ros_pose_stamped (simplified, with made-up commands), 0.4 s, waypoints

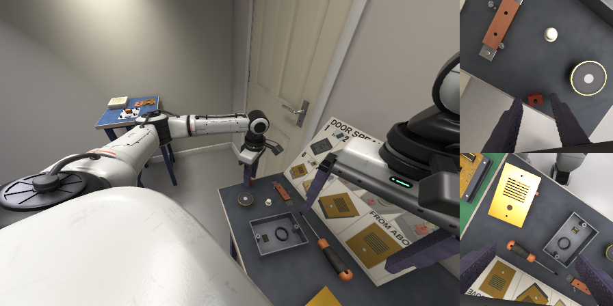R 372 17 232, 0 0 -100, 0 100 0, 128. L 479 322 39, -1 0 -100, -97 -25 1, 45. Base. Camera 128 63 517, 53 58 -62, 73 -68 0
right_pose: {position: {x: 0.3724, y: 0.0168, z: 0.2320}, orientation: {x: 0.000, y: 1.000, z: 0.000, w: 0.000}}
right_gripper: {position: 0.1280}
left_pose: {position: {x: 0.4793, y: 0.3217, z: 0.0386}, orientation: {x: 0.789, y: -0.614, z: -0.004, w: 0.000}}
left_gripper: {position: 0.0446}
base: {forward: 0.0000, left: 0.0000, turn_left: 0.000}

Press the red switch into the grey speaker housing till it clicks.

right_pose: {position: {x: 0.3723, y: 0.0169, z: 0.2321}, orientation: {x: 0.000, y: 1.000, z: 0.000, w: 0.000}}
left_pose: {position: {x: 0.4807, y: 0.3214, z: 0.0197}, orientation: {x: 0.789, y: -0.614, z: -0.003, w: -0.001}}
